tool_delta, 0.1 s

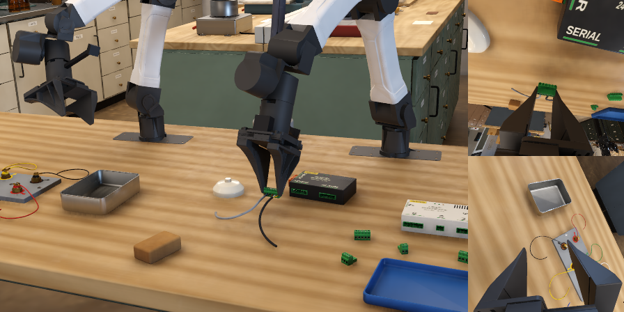R -349 351 1372, 15 77 -62, -56 -45 -69, 75. L 52 431 1107, -23 88 -41, 87 -1 -49, 30. Camera 479, -1 32 95, 100 4 0

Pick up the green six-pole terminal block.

L495484496511500519490
